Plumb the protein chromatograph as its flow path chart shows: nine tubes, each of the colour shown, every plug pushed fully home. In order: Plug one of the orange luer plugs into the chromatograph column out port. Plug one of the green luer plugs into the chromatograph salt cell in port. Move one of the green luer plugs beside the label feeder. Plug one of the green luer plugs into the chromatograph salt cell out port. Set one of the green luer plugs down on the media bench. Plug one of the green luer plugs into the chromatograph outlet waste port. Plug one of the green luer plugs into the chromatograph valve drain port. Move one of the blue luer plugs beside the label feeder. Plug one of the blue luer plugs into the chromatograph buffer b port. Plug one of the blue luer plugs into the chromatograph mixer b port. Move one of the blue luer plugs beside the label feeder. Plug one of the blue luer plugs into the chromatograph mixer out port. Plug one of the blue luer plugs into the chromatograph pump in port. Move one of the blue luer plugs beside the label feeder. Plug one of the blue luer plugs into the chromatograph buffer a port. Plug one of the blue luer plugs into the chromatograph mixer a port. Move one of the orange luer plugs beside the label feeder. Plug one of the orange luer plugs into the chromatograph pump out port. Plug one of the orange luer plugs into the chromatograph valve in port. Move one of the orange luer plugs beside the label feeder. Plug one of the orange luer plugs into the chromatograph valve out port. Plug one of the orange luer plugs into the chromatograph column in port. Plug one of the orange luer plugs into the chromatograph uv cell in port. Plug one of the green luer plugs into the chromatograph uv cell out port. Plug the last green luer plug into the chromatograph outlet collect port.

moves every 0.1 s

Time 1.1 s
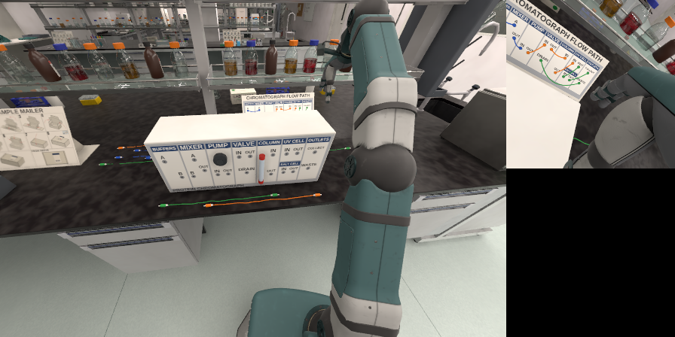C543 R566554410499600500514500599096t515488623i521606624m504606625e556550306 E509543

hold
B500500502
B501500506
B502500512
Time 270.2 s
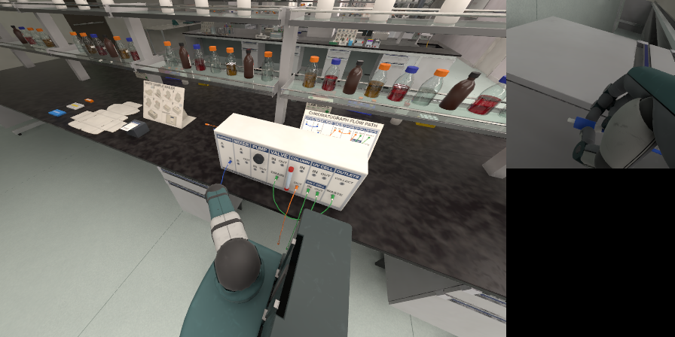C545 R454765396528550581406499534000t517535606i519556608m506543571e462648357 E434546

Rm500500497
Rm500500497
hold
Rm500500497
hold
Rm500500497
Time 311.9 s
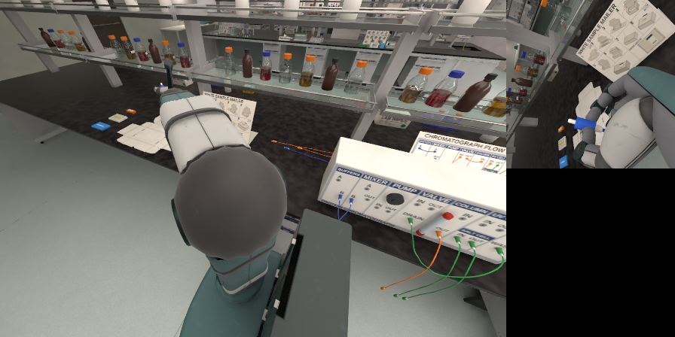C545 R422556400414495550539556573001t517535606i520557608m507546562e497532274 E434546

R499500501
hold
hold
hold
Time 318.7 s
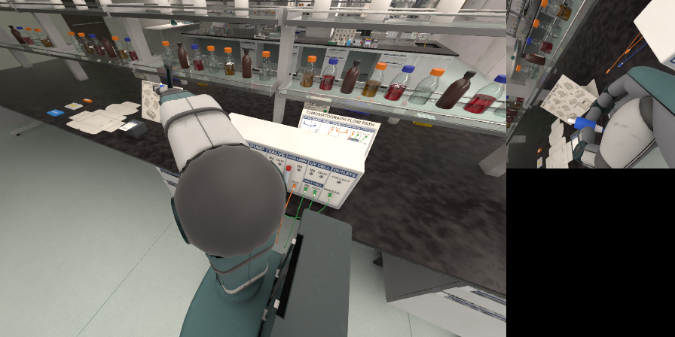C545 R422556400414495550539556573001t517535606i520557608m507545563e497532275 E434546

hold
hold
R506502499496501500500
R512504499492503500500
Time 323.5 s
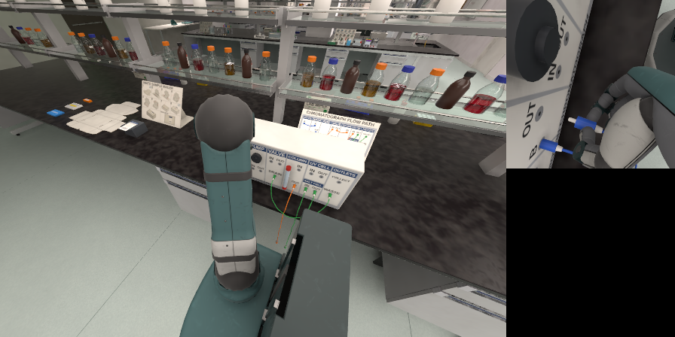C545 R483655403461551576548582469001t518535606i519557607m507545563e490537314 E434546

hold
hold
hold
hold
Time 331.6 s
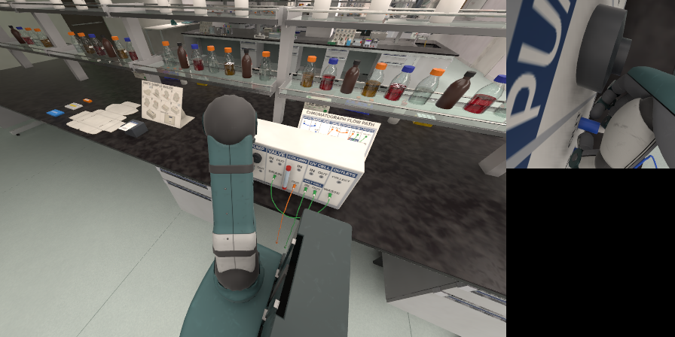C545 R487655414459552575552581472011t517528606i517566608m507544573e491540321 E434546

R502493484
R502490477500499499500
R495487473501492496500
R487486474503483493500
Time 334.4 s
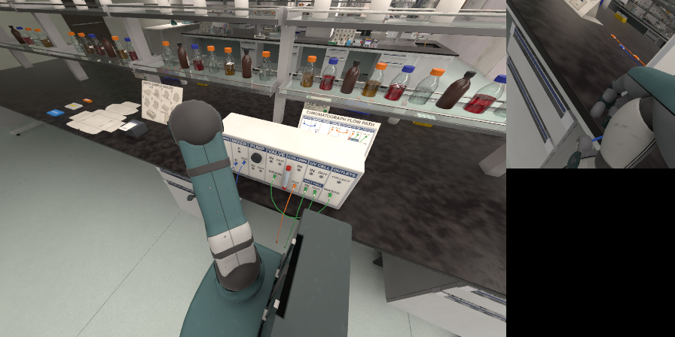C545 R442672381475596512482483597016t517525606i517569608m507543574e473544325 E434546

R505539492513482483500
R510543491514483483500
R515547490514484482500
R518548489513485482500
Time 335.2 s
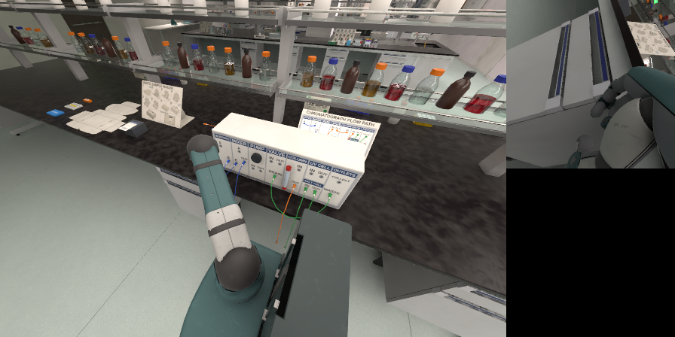C545 R456713374515586549427476564016t517525606i517569608m507543574e461589358 E434546

R521550490514488480500
R521550490513489480500
R521550491512490480500
R520550492512492481500
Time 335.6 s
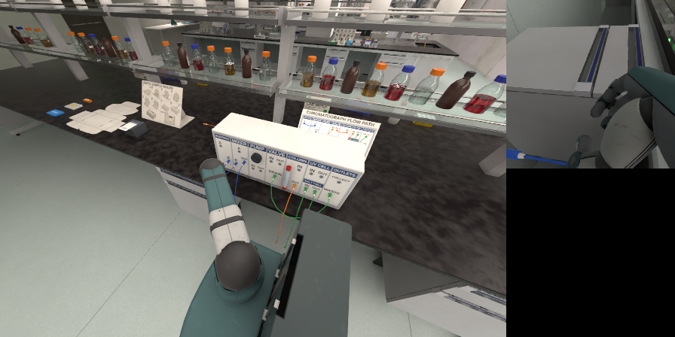C545 R465734371528568568412490547016t517525606i517569608m507543574e462620364 E434546

R518547498509495485500
R515542503505498490500
R512532506502501494500
R508522506501502498500
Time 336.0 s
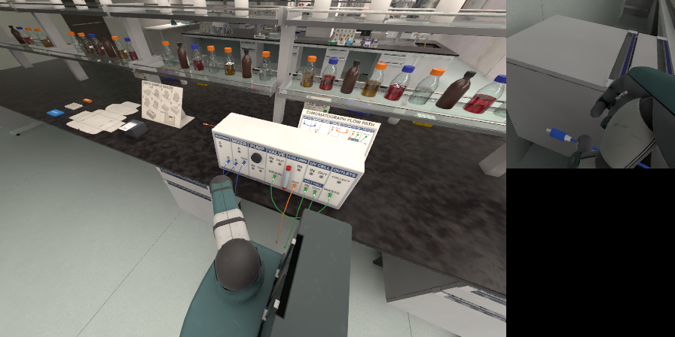C545 R472751372536555576410500543016t517525606i517569608m507543574e468641362 E434546

R504511504
R501504502
hold
hold
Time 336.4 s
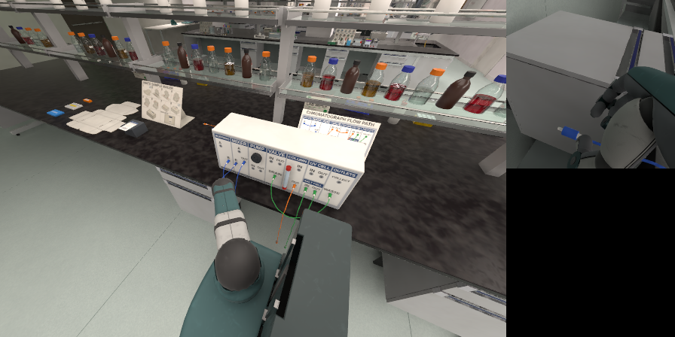C545 R473754373537555575410500544016t517525606i517569608m507543574e470643362 E434546

R500504507500501500500
R500509515501501500500
R501512520502502500500
R502512522502502500500
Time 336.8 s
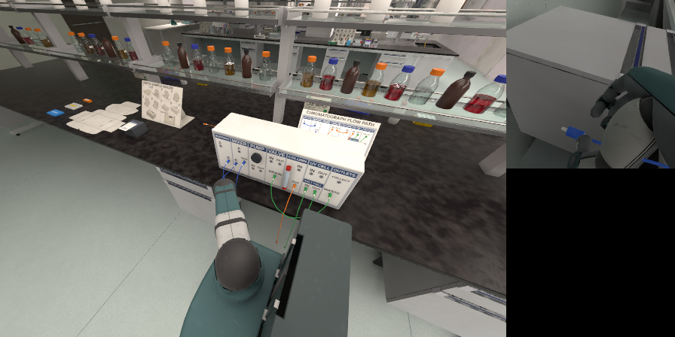C545 R473757378538553576411499545016t517525606i517569608m507543574e471645361 E434546

R504508520501503500500
R506503517500503501500t500502500i500499500
R506501513500503501500t500504499i500496498m500500499
R505500510500502500500t500503500i500497500m499500500
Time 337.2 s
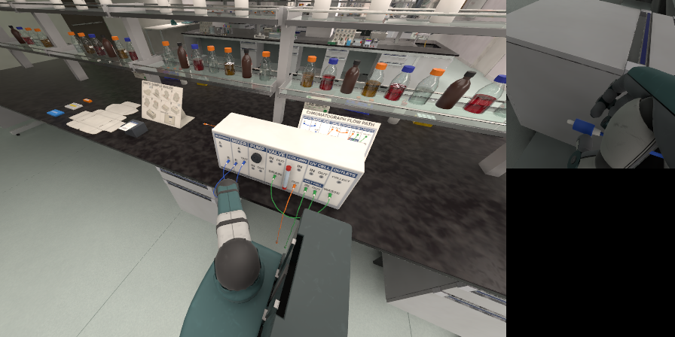C545 R475760386541553575413498549013t517527606i517567607m507543574e474645362 E434546

R503500505t501504499i501496499m500500499
Rt500500501i500500501m500500501
Rt500502499i500497499m500500499
Rt500502501i500496501m500500501
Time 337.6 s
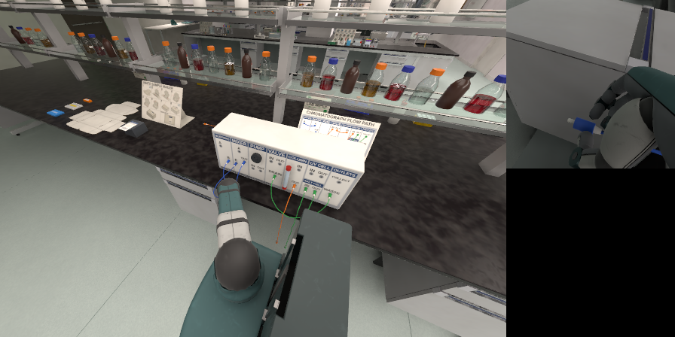C545 R476760387541553574413498550010t517529606i518565607m506543574e475644362 E434546

Rt500504500
Ri500496501
Rt501503500i501495500
Ri501495500
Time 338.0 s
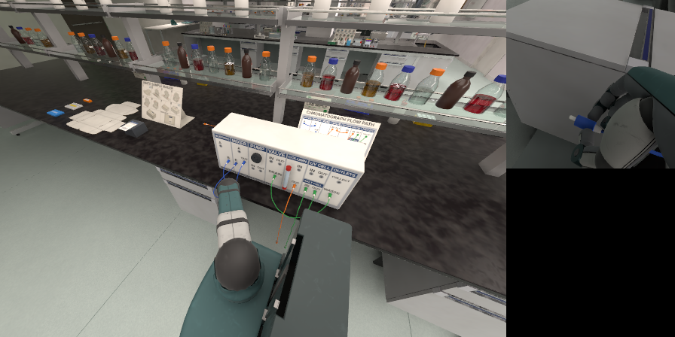C545 R476760387541553574413498550003t517533606i518560608m506543574e475644362 E434546

Rt500502500i501494500
Rt500504497i501494496m500500498
Rt501511494i502489492m500500497
Rt502517490i503484488m500500497
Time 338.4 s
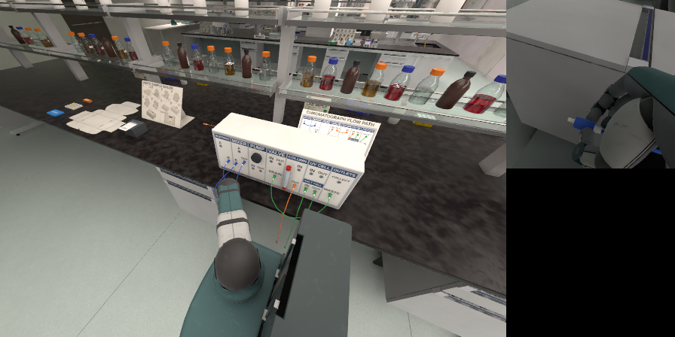C545 R476760387541553574413498550001t517534606i519556607m506543573e475644362 E434546

Ri503486490m500500497
Rt502518491i503484490m500500497
Rm500500497
Ri503483489m500500497
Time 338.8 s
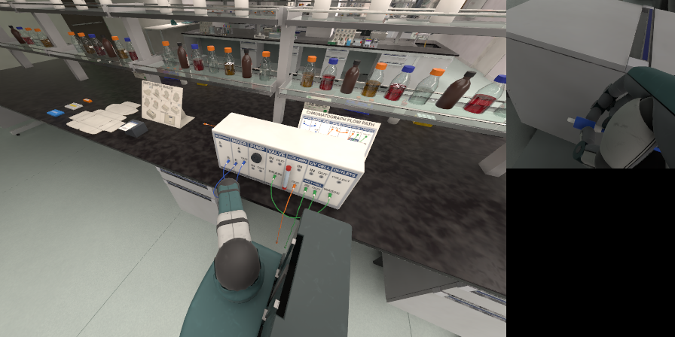C545 R476760387541553574413498550000t517535606i519557608m506543569e475644362 E434546

Rm500500497
hold
Rt503517490m500500497
hold
hold
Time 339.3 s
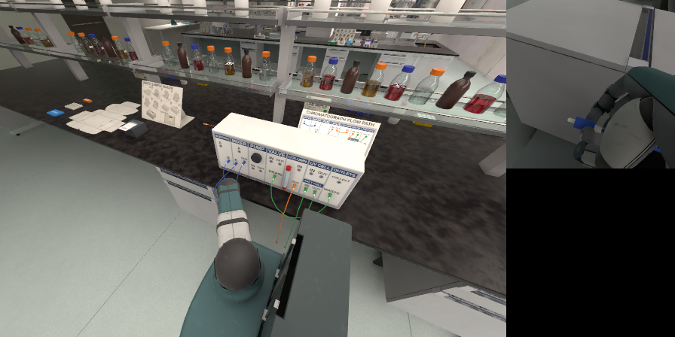C545 R476760387541553574413498550000t517535606i519556608m507543565e475644362 E434546

R497488494498502505500m500501498
R494475488495504511500
R491463484492506516500
R489455483491507519500
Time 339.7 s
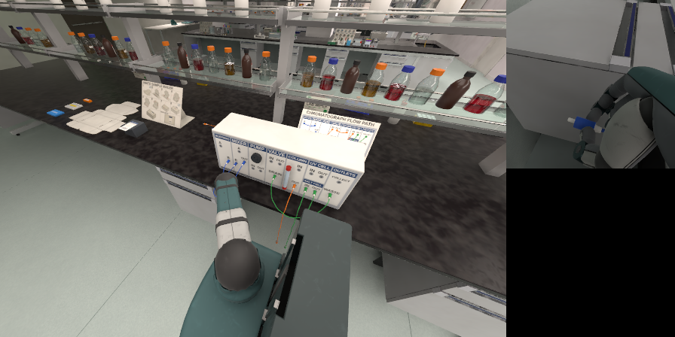C545 R474751382537563568417490554000t517535606i519556608m507544563e473635365 E434546

R487449489490508520500
R485446497490509520500
R484446504490510520500
R484446506489511520500
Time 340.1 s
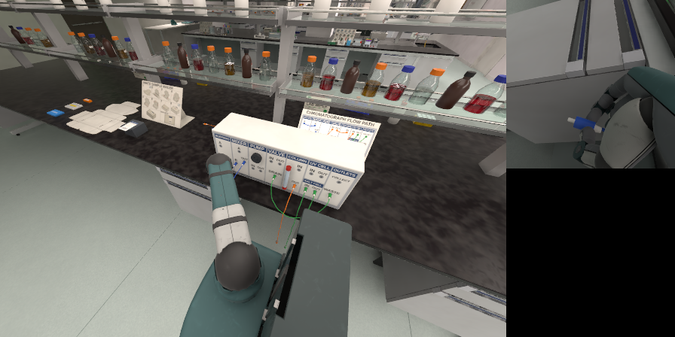C545 R467729379523581553430476567000t517535606i519556608m507544563e469608365 E434546

R484446506489511519500
R484445507489512519500
R485446507489512519500
R485446506489512518500
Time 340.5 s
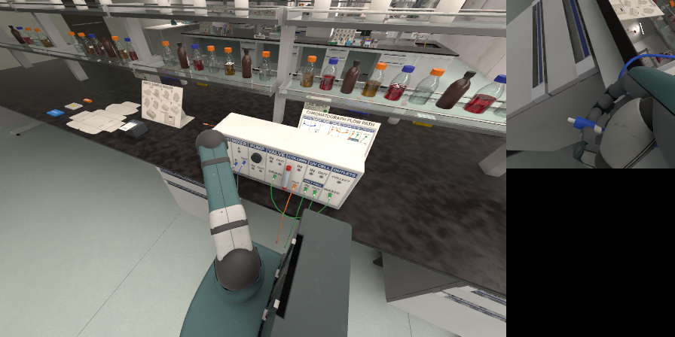C545 R460706382506593536451472582000t517535606i519556608m507544563e469577356 E434546

R484447506489513518500t503518489i504482488
R484447507489513518500
R485447507489514517500
R486447506489515517500
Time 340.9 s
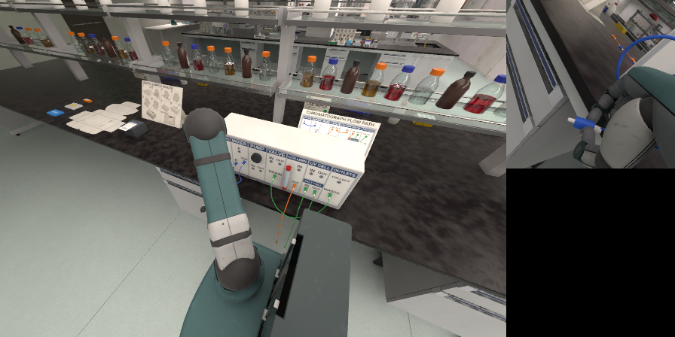C545 R452684384487597521475476594000t517535606i519556608m507544563e474552336 E434546

R491451505488517518500
R497457504488519518500
R503463503488521517500
R507468502489521517500
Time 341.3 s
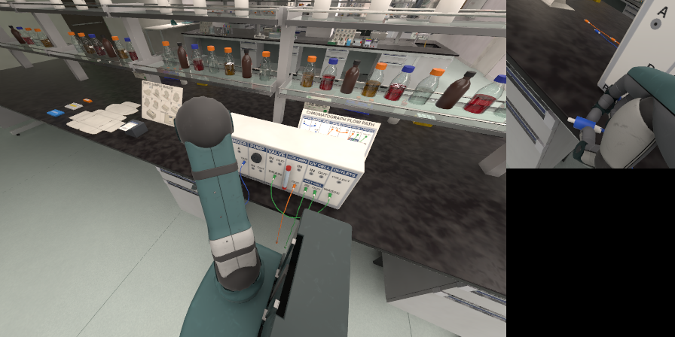C545 R450666385468594512502489599000t517535606i519556608m507544563e481539317 E434546

R510472501489522516500
R513476500490523516500
R515479500490523515500
R517481500490523515500
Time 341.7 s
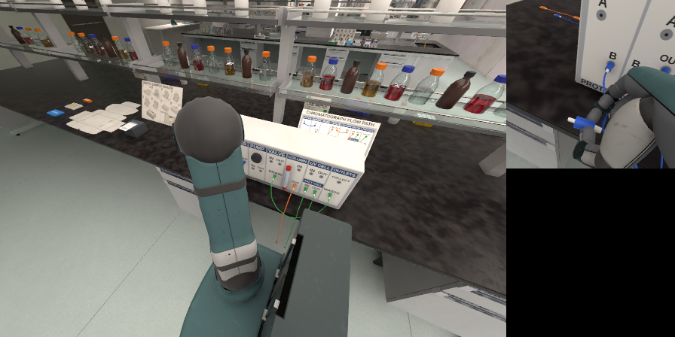C545 R454653385448585511539512591000t517535606i519556608m507544563e486534304 E434546

R518481500491524515500
R518482499492524514500
R519484499492524514500
R519487500492524514500
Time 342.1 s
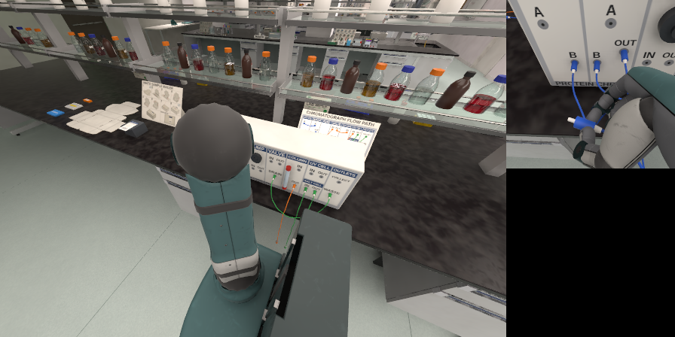C545 R460646385437575520561531573000t517535606i518556608m507544563e489532295 E434546

R520491501492525513500
R521494502492525513500
R522498503493525513500
R523502504493525512500
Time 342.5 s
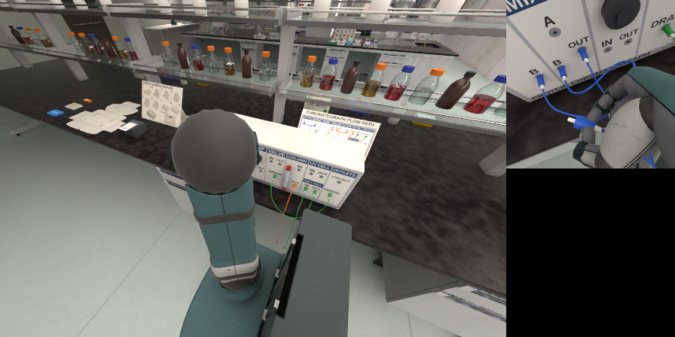C545 R469642386434564539575554539000t517535606i518556608m507544563e491532291 E434546

R524507505493526512500
R525512507494526512500
R526518509495527511500
R528522510495527511500
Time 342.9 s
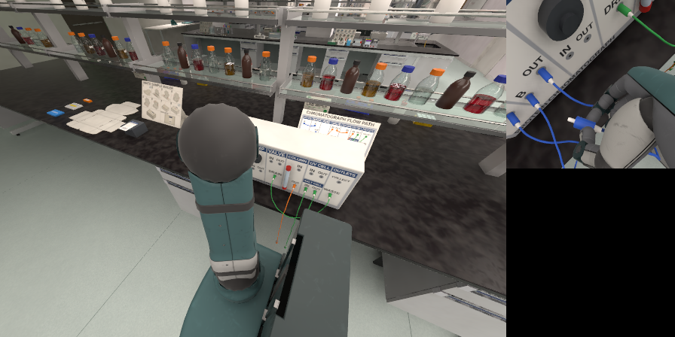C545 R479647390442557558572569504000t517535606i518556608m507544563e491532297 E434546

R529524511495527511500
R529525512495526510500
R526526516496521507500
R523526521498515505500
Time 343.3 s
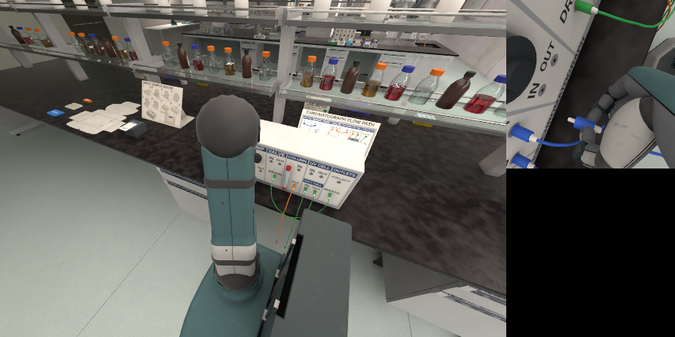C545 R489656395456554571559578477000t517535606i518556608m507544563e492536311 E434546

R517518520499509502500
R512508516
R506502509500501500500
hold
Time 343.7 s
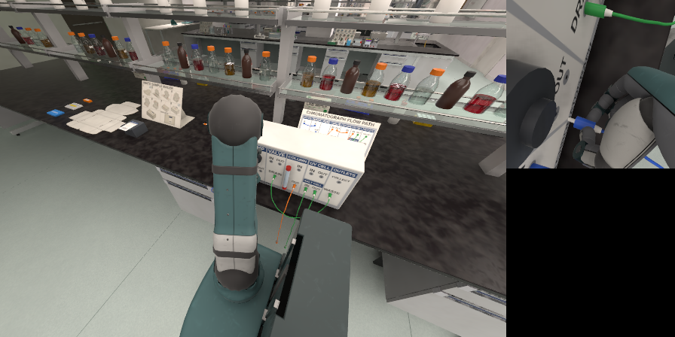C545 R495662403463554575553579469000t517535606i518556608m507544563e494540320 E434546

hold
hold
hold
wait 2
R502500503500498499500
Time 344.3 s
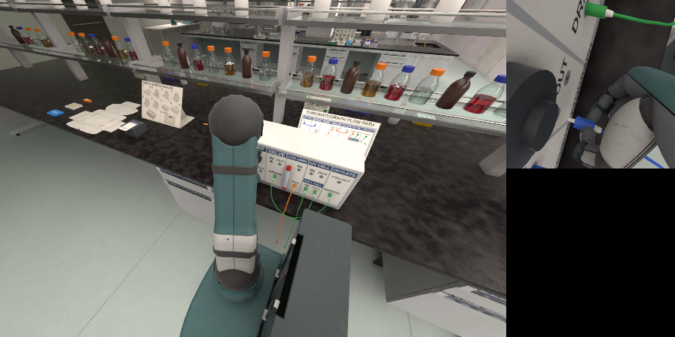C545 R495663403463554575553579469000t517535606i518556608m507544563e494540320 E434546

R504500506500497498500
R504500506
R502500504
R501500503
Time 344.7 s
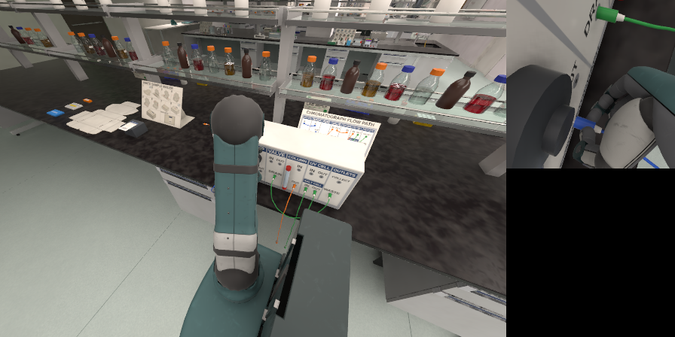C545 R497663405462555574555578471000t517535606i518556608m507544563e494540322 E434546

R501500502
R501500502
R501500502
R501500502
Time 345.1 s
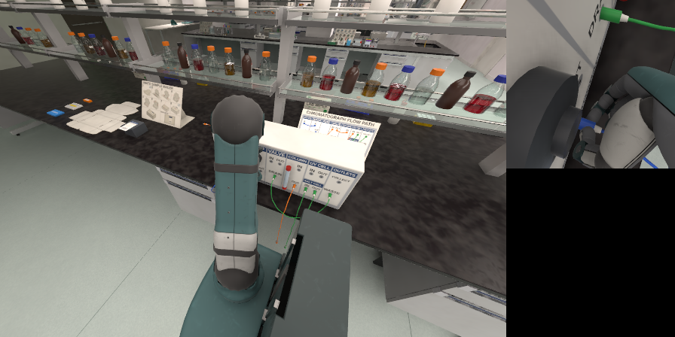C545 R497663406462555574555578471000t517535606i518556608m507544563e495541322 E434546

R502500503
hold
hold
hold
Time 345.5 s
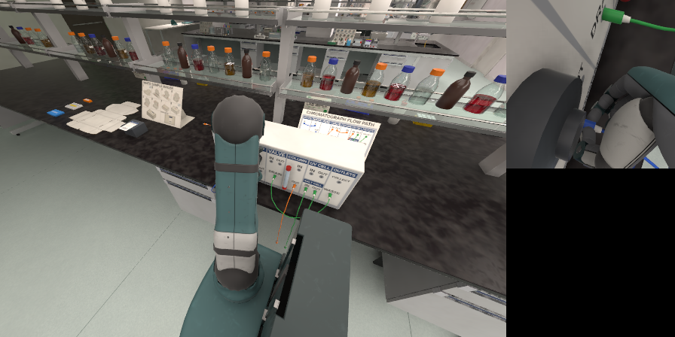C545 R497663407462555574556578471000t517535606i518556608m507544563e495541323 E434546

R500499502501500500500
R501499504503500500500
R501500505504501500500
R502500506504501500500
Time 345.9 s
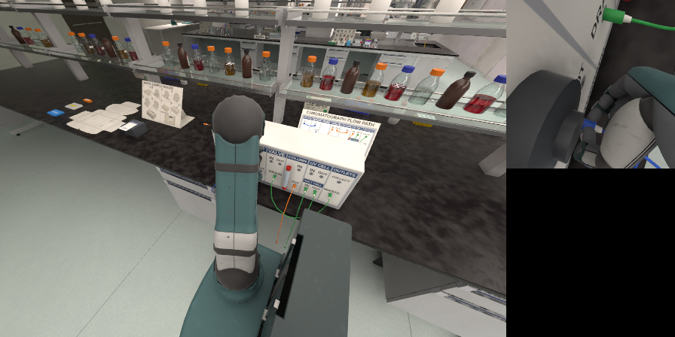C545 R498663407462553576555579473000t517535606i518556608m507544563e495541323 E434546

R502499507504501500500
R502499508
R502499509
R502498509
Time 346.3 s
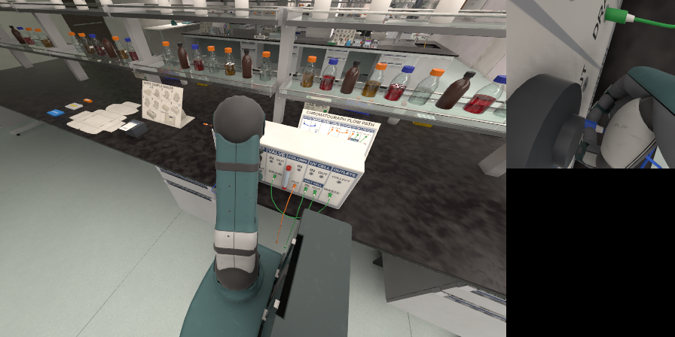C545 R498663409463550578555580475000t516535606i518557608m507544563e495541324 E434546

hold
R501499506
hold
hold
R501499504
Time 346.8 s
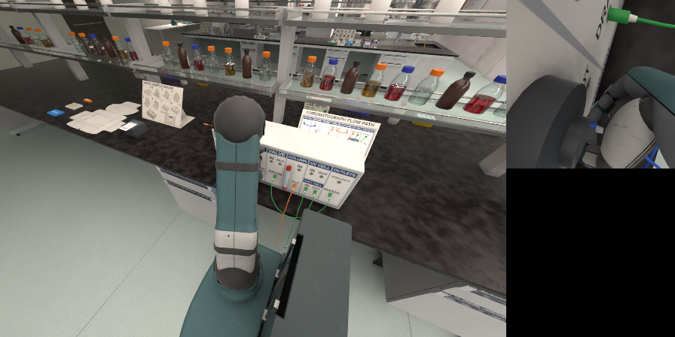C545 R499663409463550578555579475000t516535606i518556608m507544563e495542325 E434546

R500499502t503514493i503486492
Rt501505498i501495498
Rt500499500i500501500
Rt500497500i500503500
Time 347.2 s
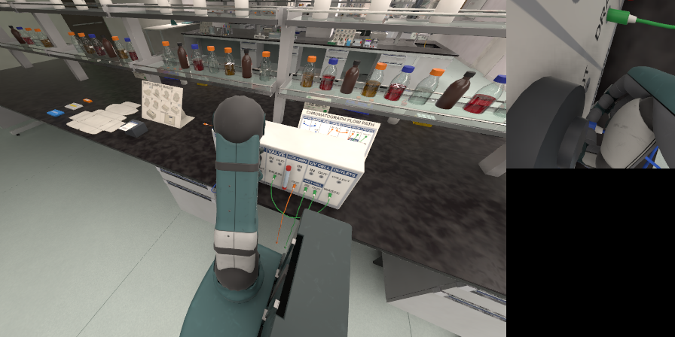C545 R498663409463550578555580475001t516534606i518557609m507544563e495541324 E434546

Rt500495500i499505499
Rt501492500i499509499m500499505
Rt501494500m500500506
Rt501498500i499504500m500501507
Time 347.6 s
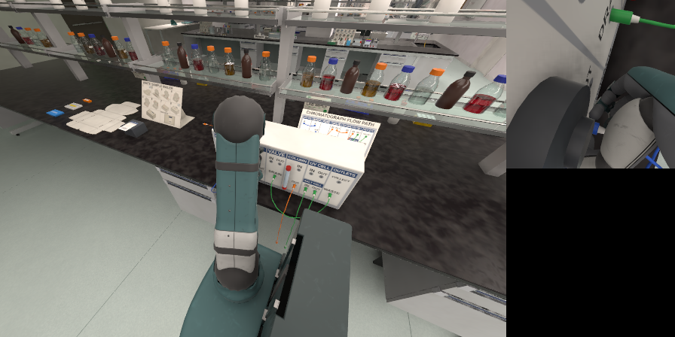C545 R498663409463550578555580475012t516527606i517566608m507544567e495541324 E434546

Rt501501500m500500506
Ri500499500m500499505
R500500499
R501499496
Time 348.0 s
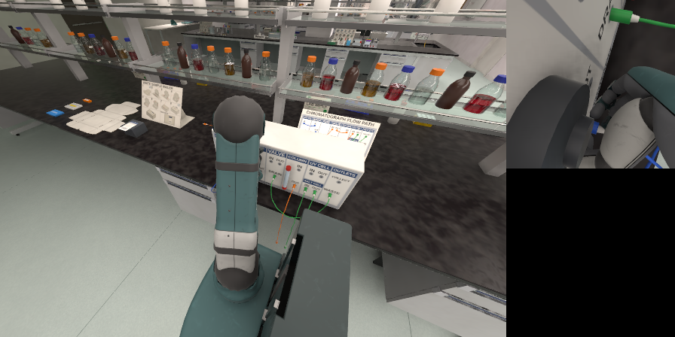C545 R498663409463550578555580475012t517528606i517566608m507543573e495541324 E434546

R501497492
R502493483500501500500
R501488476
R491479474501496498500
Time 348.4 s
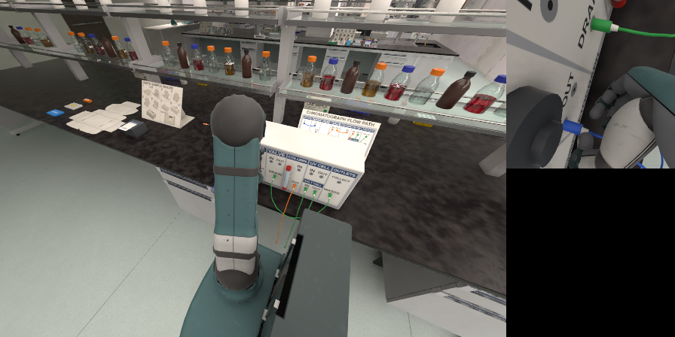C545 R499660402464550579555580474011t517528606i517566608m507543574e495538317 E434546

R479470477503490497500
R470465481503485495500
R465464485503483495500
R463467488503482495500
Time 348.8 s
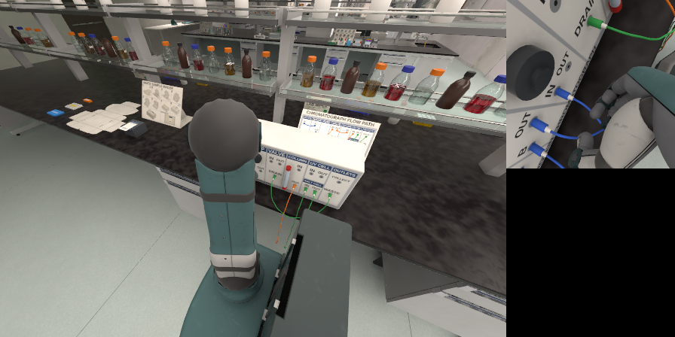C545 R488646394453549573563577489011t517528606i517566608m507543574e492533298 E434546

R463471489504482495500
R465477489503482494500
R467481489503482494500
R468485490503482494500
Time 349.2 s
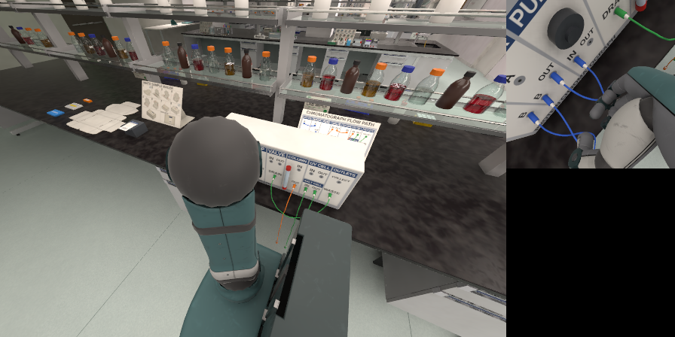C545 R474636388439551561570571510011t517528606i517566608m507543574e492531285 E434546

R468489490503482494500
R469492490503482494500
R471494490503482494500
R472497489503483494500
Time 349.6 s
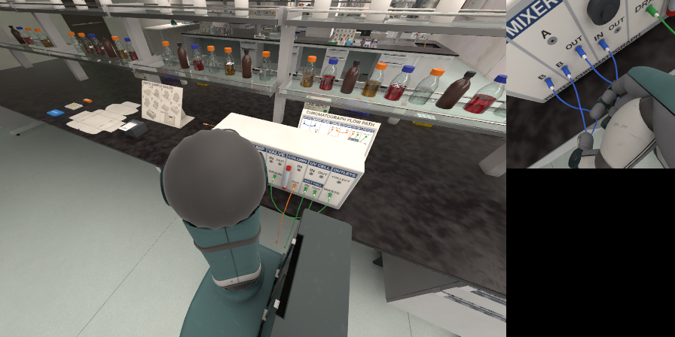C545 R462632383430555547571563532011t517528606i517566608m507543574e493531280 E434546

R473498489503483494500
R473499490503482493500
R473499490503482493500
R473499490504483494500
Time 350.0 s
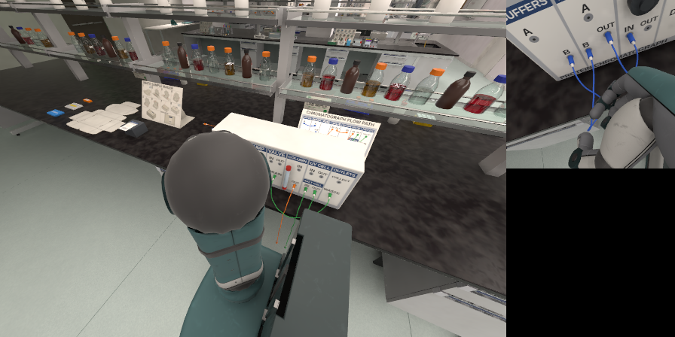C545 R451632379426560531566554552011t517528606i517566608m507543574e493531279 E434546

R473499490504483494500
R473499489504483494500
R474499489504483494500
R474499489504483494500
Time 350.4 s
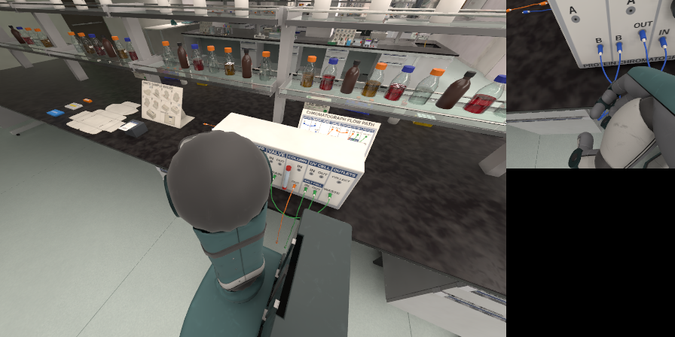C545 R441632374426566516555545570011t517528606i517566608m507543574e494531280 E434546

R474499488504483494500
R474499488505483494500
R474499488505483494500
R473500488505483494500
